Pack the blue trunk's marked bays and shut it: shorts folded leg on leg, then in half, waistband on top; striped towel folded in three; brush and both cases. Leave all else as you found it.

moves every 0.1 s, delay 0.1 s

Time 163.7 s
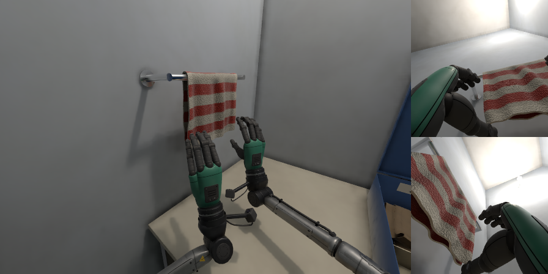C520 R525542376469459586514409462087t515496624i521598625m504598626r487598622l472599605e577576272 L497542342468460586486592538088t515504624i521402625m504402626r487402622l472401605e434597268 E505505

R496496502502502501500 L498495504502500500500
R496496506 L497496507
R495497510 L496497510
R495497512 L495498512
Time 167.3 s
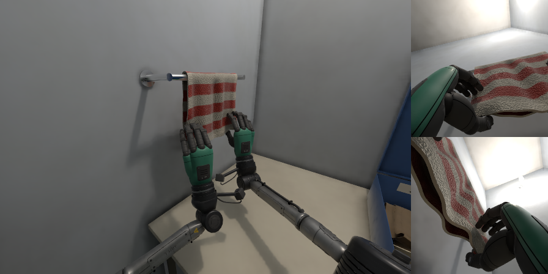C520 R520536387471457586514410460046t515514625i521575625m504576626r487576622l472565609e559568280 L492536354468458585485591539047t515486624i521424625m504424626r487420622l473422609e434592273 E505505

R500501500t500505500i500495500m500494500r500495500l500494500 L500502500t500496500i500505500m500506500r500506500l500504500
R500502500t500505500i500495500m500494500r500495500l500494500 Lt500496500i500505500m500506500r500506500l500504500
Rt500506500i500495500m500494500r500495500l500494500 L500501500t500495500i501505500m500506500r500506500l500504500
R500501499t500506500i500495500m500494500r500495500l500494500 L500501499t500495500i501505500m500506500r500506500l500505500
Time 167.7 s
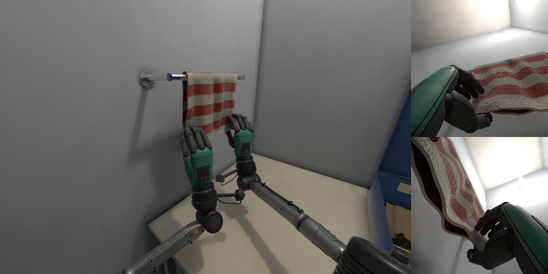C520 R520537387471457586514410460033t515520625i521568625m504568626r487569622l472558609e559568280 L492537354468458585485591539035t515481624i521431625m504432626r487427622l473427609e434592273 E505505

R500501499t500506500i500495500m500494500r500495500l500494500 L500502499t500495500i500505500m500506500r500506500l500505500
R500502500t500506500i500495500m500494500r500495500l500494500 Lt500495500i500505500m500506500r500506500l500505500
Rt500506500i500495500m500494500r500495500 L500501500t500495500i500506500m500506500r500506500l500505500
R499501500t500506500i500494500m500494500r500495500 L500501500t500495500i500506500m500506500r500506500l500506500
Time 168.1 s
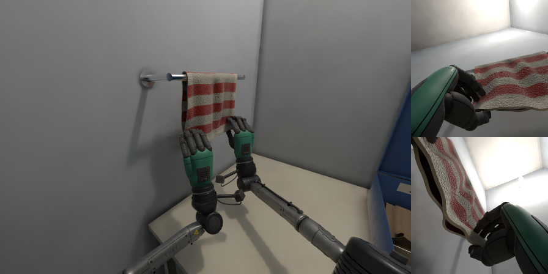C520 R520538387471457586514409460019t515528625i521562626m504560626r487563622l472550610e558568280 L492538354468458585485591539022t515475625i521437626m504439626r487435622l472434609e434592273 E505505

R500501500t500506500i500494500m500494500r500495500 L500502500t500494500i500506500m500506500r500506499l500506500
R500502499t500506500i500494500m500493500r500494500 Lt500494500i500506500m500506500r500506499l500506500
Rt499507500i500493500m500493499r500494500 L500501500t500494500i500506500m500506500r500506500l500506500
R500502500t499508499i500492499m500492498r500494500 L500501500t500494499i500506499m500507499r500505500l500506500
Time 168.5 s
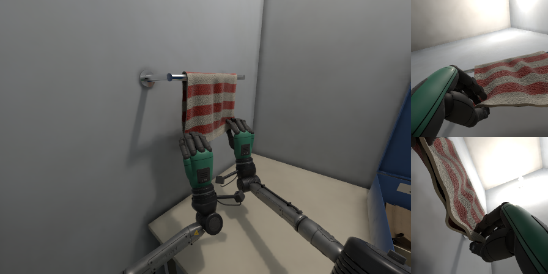C520 R520539387471457586514410460008t516533625i521558627m504555627r487556622l472549610e558568280 L492538354468458585485591539008t515468625i521445626m504447626r487443621l472441609e434592273 E505505

Rt500509499i500490497m500492498r500494500 L500502500t500494500i500507499m500506499r500505500l500506500
R500502500t500511497i500490497m501494497r500494500 L500502500t500493500i500506499r500505500l500506500
R500503500t502525491i499483494m502490495 L500502500t500496499i499503499r500506500l501505500
Rt504537483i497476490m502487493 L500502500t501482494i498510496m501508496
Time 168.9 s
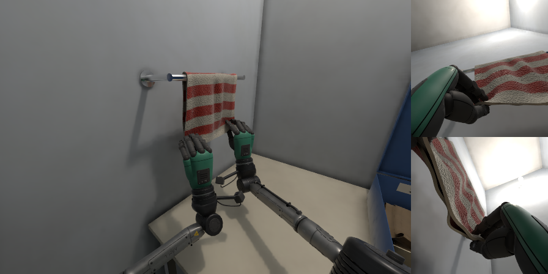C520 R520539387471457585514410459004t515535626i522555627m503553628r487548622l472549610e557568280 L492539354468458585485591540003t515467626i522449626m503449627r487449622l472449610e434592273 E505505

Rt504540480i496474489m501485492 Lt503469487i498517493m501511494
R500503501 Lt505461481i498522490m502514493
R500503501t504540480
Lm503512493
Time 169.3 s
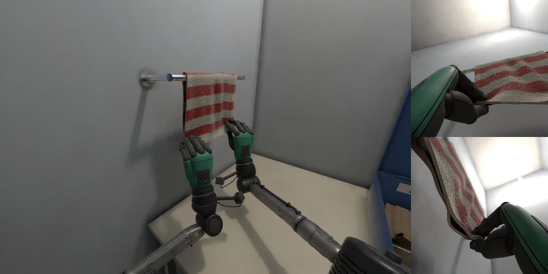C520 R520539387471457585514410459002t516536626i523553626m506553627r487547622l472549610e557568280 L492539354468458585485591540000t515465625i520450625m502452626r487453622l473451610e434592273 E505505

hold
hold
hold
hold
R504501498497500499500 L504499496498500500500
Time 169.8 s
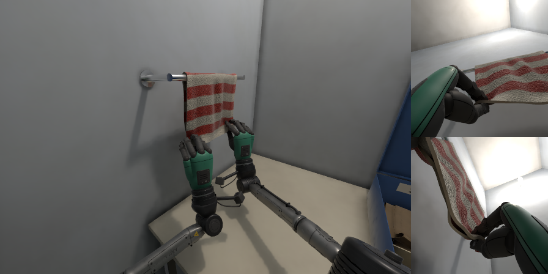C520 R520539387471457585514410459002t516536626i523554627m506553628r487547622l472549610e557568280 L492539354468458585485591540000t516465625i521450626m508451627r487453622l473451610e434592273 E505505

R508499494496500499500 L507497493497501499500
R511498491496500499500e536509491 L509496491496501499500
R510498490496500498500e532506491 L509496491496501499500
R508498491496500498500m499485492 L508496490496501499500m497512493
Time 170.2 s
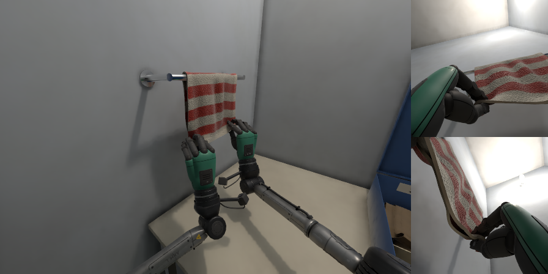C520 R522538385470460587513408463002t516536626i523553627m506553627r487547622l472549610e566571278 L494539352468461586486592536000t516465625i521450626m508451627r487453622l473451610e435593272 E505505

R508497491496500498500 L508496490496501498500
R509497491496500498500 L509496491497500498500
R510497490496500498500 L509496491497500499500
R510496490496500499500 L509496491496501499500
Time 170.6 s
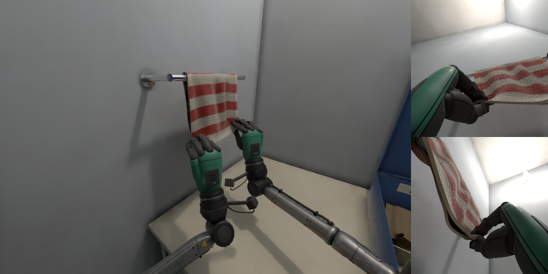C520 R526538381470466589511406468002t517536626i523553627m509552627r487547622l472549610e577573274 L498537348468467589489594531000t516465625i521450626m504452626r487453622l473451610e437595270 E505505

R509497490496500499500 L508496490496501499500
R508496491496500499500 L508496490496501499500
R508497492496500498500 L508497492497501499500
R505499494 L505498495498501499500
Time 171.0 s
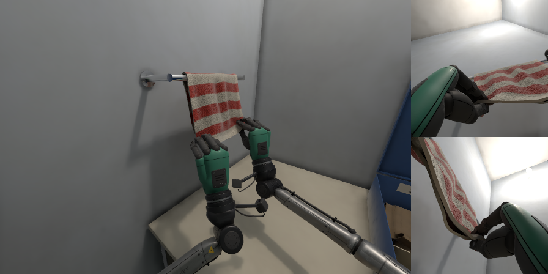C520 R530536378469472591509404473002t517536626i523553627m509552627r487547622l472549610e585575269 L501536344469472591490596526000t516465625i521450626m504452626r487453622l473451610e439597269 E505505

R503500497
L500500500
hold
hold
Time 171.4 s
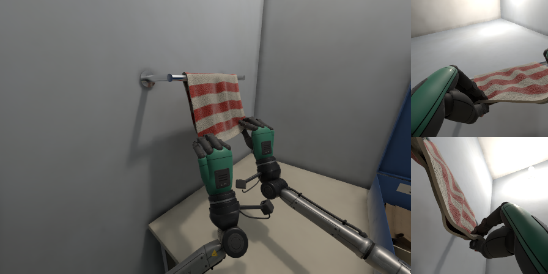C520 R531535376469474591508403475002t517536626i523553627m509553627r487547622l472549610e588575268 L503536343469474591492597525000t516465625i521450626m504452626r487453622l473451610e441597268 E505505

hold
R498503503501500501500 L497502502501499500500
R494504506503500501500t501526489i497489496m496494496r499510502l497509502 L494504505503499501500t502476491i499508497m500499499r499490503l497491502
R492505508504500501500t499491500i500519502m496516501r497532503l496530502 L493504508504499501500t499509501i501478503m499472503r498473504l495472503
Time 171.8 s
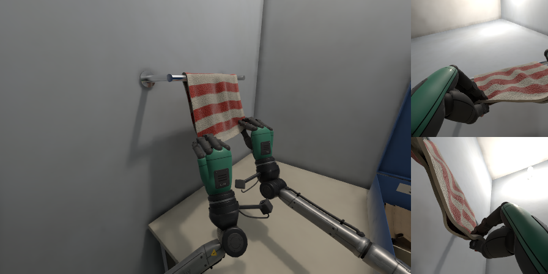C520 R530536377469473591509404474002t517536626i523553627m509553627r487548622l472549610e587575268 L502536343468473591491596526000t516465625i521450626m504452626r487453622l473451610e440597268 E505505

R492505508504500501500t499464500i500541500m497541500r500546500l499541498 L493504508504499502500t499535500i500456501m500455501r497455500l499461499
R493505507503500502500t499456499i499537499m498542498r500532499l503535495 L493503507504499502500t500545500i499461499m500457498r500466498l502468496
R493503505503500502500i498522497r503515498 L493503505504500501500t500531498i499478497r503482498l503482495
R495501503t500488498i499509498m499510498r502509498l503509496 L495502503502500500500t500511498i500490498m500491498r503490498l503491497
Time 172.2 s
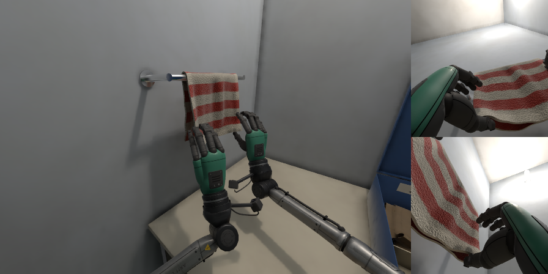C520 R527538380469467589511406469077t515501626i521592627m504594627r486591624l470593608e580575272 L499537346468467589488594531077t515499626i521409627m504406626r485409623l471411609e437596269 E505505

R498500501501500500500t500498499m500502499 Ll501492497
Ri500503499 Li500497499
hold
Rl499502499
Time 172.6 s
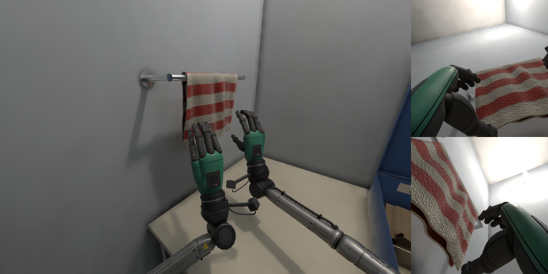C520 R526538380470466589511406468087t515495624i521598626m504598625r488598622l473597606e578574273 L498538347468466588488594532087t515504624i521402626m504402625r488402622l472403606e437596270 E505505

hold
hold
hold
hold
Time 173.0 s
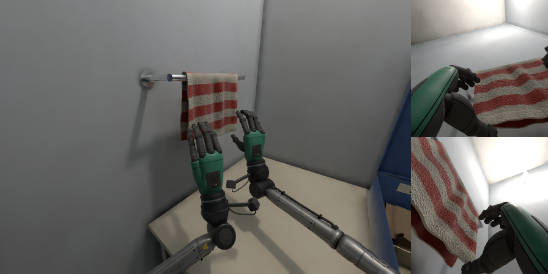C520 R526538380469466589511406468088t515495624i521598625m504598625r488599622l473597606e578574273 L498538347468466589489594532088t515504624i521402625m504402625r488401622l472403606e437596270 E505505

hold
hold
hold
R499500498501500500500 L500500499501500500500
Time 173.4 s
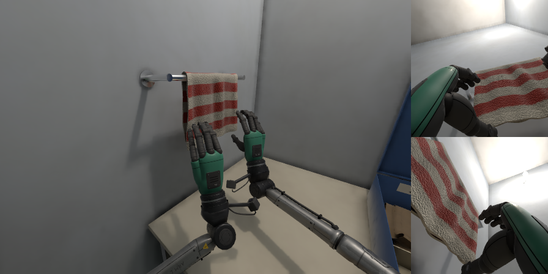C520 R526538380469466589511406468088t515495624i521598625m504598625r488599622l473597606e578574273 L498538347468466589489594532088t515504624i521402625m504402625r488401622l472403606e437596270 E505505

R498501497 L499501498
R498502497502500501500 L499502497502499501500
R498501497 L499502496
R498501497502500501500 L499501497502500501500
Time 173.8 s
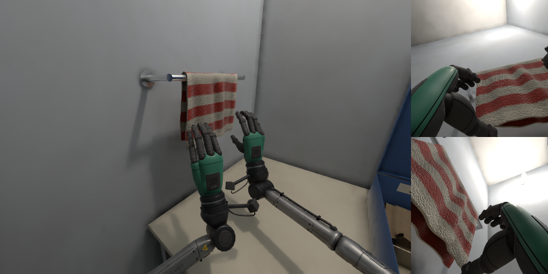C520 R526539379470464588512407466088t515495624i521598625m504598625r488599622l473597606e577575273 L498539346468464588488593534088t515504624i521402625m504402625r488401622l472403606e436596269 E505505

R499501496 L499501497
R499502496502500500500 L499501497502500501500
R499501497 L499501496
R498501497502500501500 L499501497502499500500
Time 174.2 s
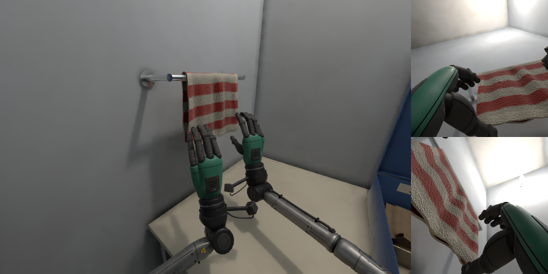C520 R525539378470462587512408464088t515495624i521598625m504598625r488599622l473597606e577576273 L497539345468462587486592536088t515504624i521402625m504402625r488401622l472403606e435596269 E505505

R498502497 L498502497502499500500
R498502496502500501500 L498502497
R498501496 L499501497501500501500
R498501497502500500500 L499501497502500501500
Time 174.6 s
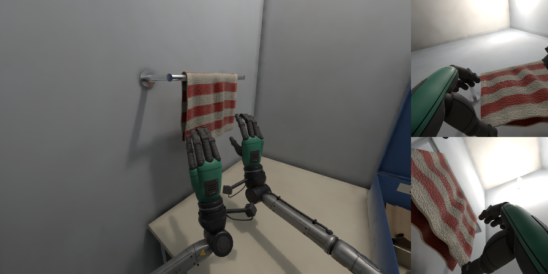C520 R524540377471459586513409461088t515495624i521598625m504598625r488599622l473597606e576576272 L497540343468460586486592538088t515504624i521402625m504402625r488401622l472403606e434596269 E505505

R499501497 L499501497
R499501498
hold
hold
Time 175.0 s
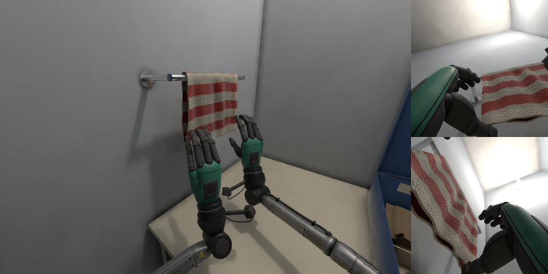C520 R524540376471458586513409460088t515495624i521598625m504598625r488599622l473597606e575577272 L496540343468458585485591539088t515504624i521402625m504402625r488401622l472403606e434596269 E505505

hold
hold
hold
hold
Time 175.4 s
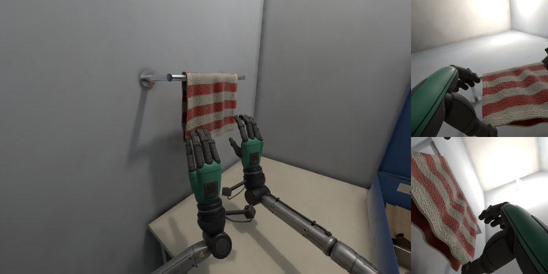C520 R524541376471458586513409460088t515495624i521598625m504598625r488599622l473597606e575577272 L496540343468458585485591539088t515504624i521402625m504402625r488401622l472403606e434596269 E505505

hold
hold
hold
hold
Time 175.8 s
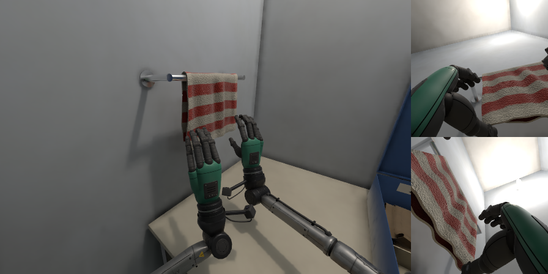C520 R524540376471458586513409460088t515495624i521598625m504598625r488599622l473597606e575577272 L496540343468458585485591539088t515504624i521402625m504402625r488401622l472403606e434596269 E505505

hold
hold
hold
hold
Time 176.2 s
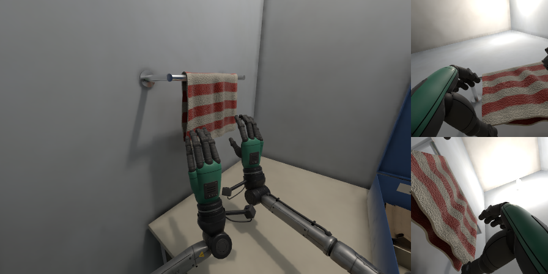C520 R524540376471458586513409460088t515495624i521598625m504598625r488599622l473597606e575577272 L496540343468458585485591539088t515504624i521402625m504402625r488401622l472403606e434596269 E505505

hold
hold
R499499505 L498499504
R498499511 L497499509
R497498514 L496498512
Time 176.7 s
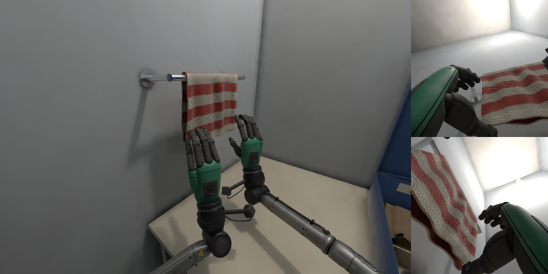C520 R524540377470458586514409460088t515495624i521598625m504598625r488599622l473597606e574576273 L496540344468458585485591539088t515504624i521402625m504402625r488401622l472403606e434596269 E505505

R496499514 L496499512
R497498513 L497498511
R497497512 L497498510
R498495508 L498495506
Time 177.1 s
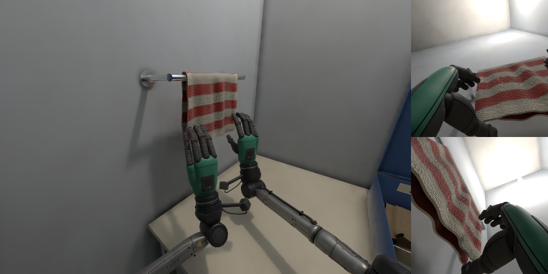C520 R522540383470458586513409460088t515495624i521598625m504598625r488599622l473597606e567573276 L495540349468458585485591539088t515504624i521402625m504402625r488401622l472403606e434594270 E505505

R499492503 L499492502
R501491500 L500490500
R501490499 L501490499
R500490499 L500491499
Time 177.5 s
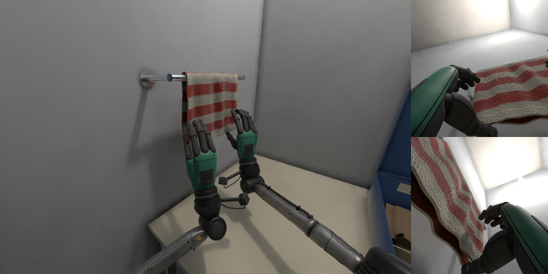C520 R522537384470458586513409460088t515495624i521598625m504598625r488599622l473597606e565571278 L494537350468458585485591539088t515504624i521402625m504402625r488401622l472403606e434593272 E505505

R500491499 L500491499
R502493497e508497500 L502493498
R505495495 L505495496
R507497494 L507497494
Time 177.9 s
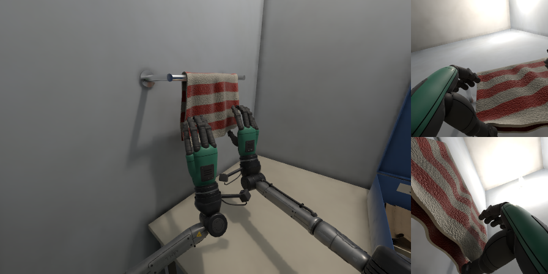C520 R523534384470458586513409460088t515495624i521598625m504598625r488599622l473597606e567570278 L495534349468458585485591539088t515504624i521402625m504402625r488401622l472403606e435593272 E505505

R507497494 L507497493
R506495494 L506495494
R506493494 L506493494
R507492494 L506492494
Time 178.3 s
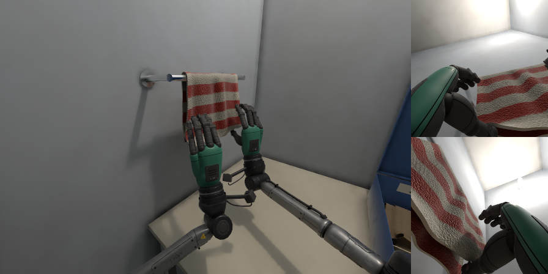C520 R525532381471458586513409460088t515495624i521598625m504598625r488599622l473597606e572571276 L498532347468458585485591539088t515504624i521402625m504402625r488401622l472403606e436593272 E505505

R506492494 L507492494
R507494493 L507494494
R507495493 L508496493
R509496493 L508497492
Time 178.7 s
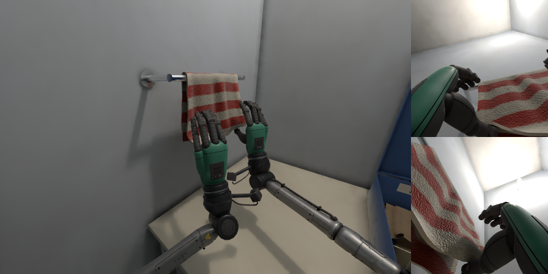C520 R528530379471458586513409460088t515495624i521598625m504598625r488599622l473597606e577571274 L500529345468458585485591539088t515504624i521402625m504402625r488401622l472403606e438593272 E505505

R508497492 L508497492
R508498492 L508497493
R507497493 L508497494
R505497496 L505498496
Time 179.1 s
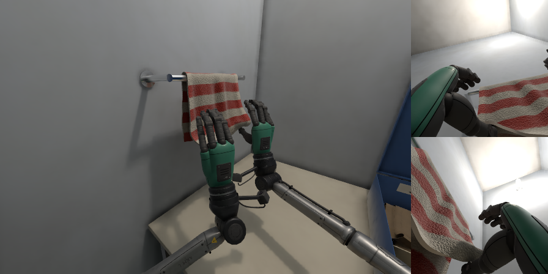C520 R532528376471458586513409460088t515495624i521598625m504598625r488599622l473597606e582573272 L504528342468458585485591539088t515504624i521402625m504402625r488401622l472403606e440593272 E505505

L502499498
hold
hold
R500501500t500504500i500497500m500497500r500499500l500497501 L499500500t500497500i500503500m500502500r500501500l500502501
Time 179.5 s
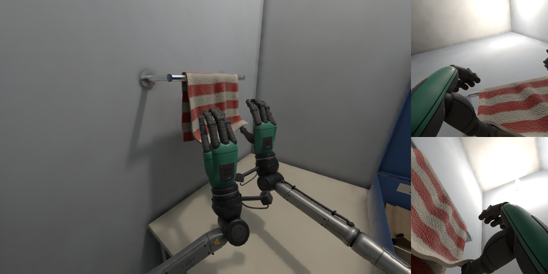C520 R532528375471458586513409460088t515495624i521598625m504598625r488599622l473597606e583573271 L505528341468458585485591539088t515504624i521402625m504402625r488401622l472403606e441593272 E505505

R500502500t500506500i500494500m500495500r500496500l500495502 L499501501t500494500i500506500m500505500r500504500l500505502
R499503501t500506500i500494500m500495500l500494502 L499502501i500506500r500504500
R499502501t500506500i500494500m500495500r500496500l499494501 L499503501t500495500i500506500m500505500r500504500l500504501
R499502501t500506500i500494500m500495500r500496500l499497500 L499503501t500495500i500506500m500505500r500504500l500506501
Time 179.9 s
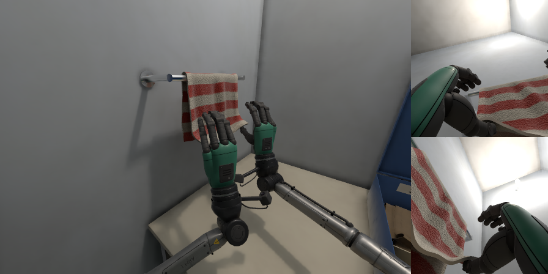C520 R532529376471458586513409460076t515502624i521592625m504593625r488595622l473587610e583573271 L505529341468458585485591539077t515499624i521408625m504406625r488405622l472408608e441594272 E505505

R499502501t500506500i500494500m500495500r500496500l499500499 L500502501t500495500i500506500m500505500r500504500l500508501
R499502501t500506500i500494500m500495500r500496500l499503498 L500502501t500495500i500506500m500505500r500504500l500507501
R499502501t500505500i500495500m500495500r500496500l499503498 L499502501t500495500i500505500m500505500r500505500l500506500
R499502501t500505500i500495500m500495500r500496500l499504498 L499502501t500495500i500505500m500505500r500505500l500505500
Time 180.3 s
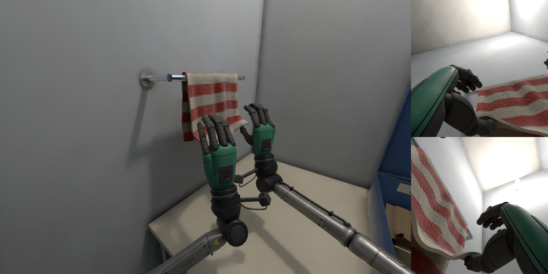C520 R532530376471458586513409460061t515509624i521584625m504587625r488590622l473582611e582573272 L504530342468458585485591539063t515493624i521416625m504413625r488410622l472417609e441594272 E505505

R499502501t500505500i500495500m500495500r500496500l499508498 L499502501t500495500i500505500m500505500r500505500l500504500
R500502502t500504500i500495500m500495500r500496500 L500502501t500495500i500505500m500505500r500505500l500505500
R500502502t500504500i500495500m500495500r500496500 L500502501t500496500i500505500m500505500r500505500l500505500
R500502501t500504500i500495500m500495500r500495500 L499502501t500496500i500505500m500505500r500505500l500505500
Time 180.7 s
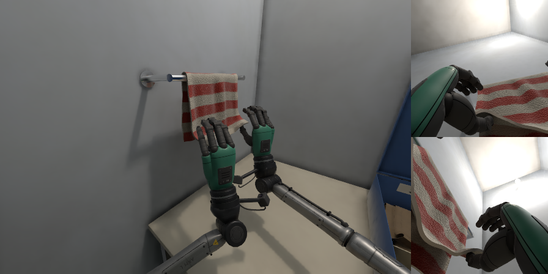C520 R532531377471458586513409460050t515514624i521578625m504580625r488585622l473589609e581573272 L504531343468458585485591539051t515487624i521422625m504419625r488417622l472424609e441594272 E505505

R499502500i500495500m500495500r500495500 L499502501t500496500i500505500m500505500r500505500l500505500
R499503501t500503500i500495500m500495500r500495500 L499503501t500496500i500505500m500505500r500505500l500505500
R499503501t500503500i500496500m500495500r500495500 L500502501t500496500i500504500m500505500r500505500l500505500e498498503
R500502501t500503500i500495500m500495500r500495500 L500502501t500496500i500504500m500505500r500505500l500505500
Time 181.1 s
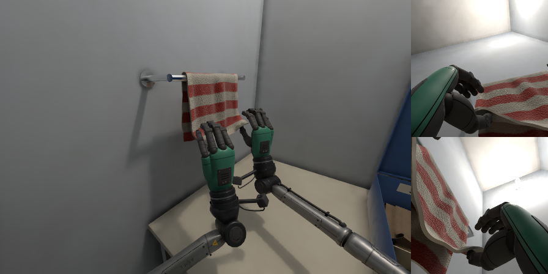C520 R532532377471458586513409460039t515518624i521571625m504574625r488579622l472590609e580573272 L504532343468458585485591539040t515482624i521429625m504426625r488423622l472430609e441594272 E505505

R500502501t500503500i500496500m500495500r500495500 L500502501t500496500i500504500m500505500r500505500l500505500
R499502501t500503500i500496500m500495500r500494500 L499503501t500496500i500504500m500505500r500505500l500505500
R499502501t500503500i500495500m500495500r500494500 L499502501t500495500i500504500m500505500r500505500l500506500
R499502501t500503500m500495500r500494500 L499502501t500495500i500504500m500505500r500505500l500506500
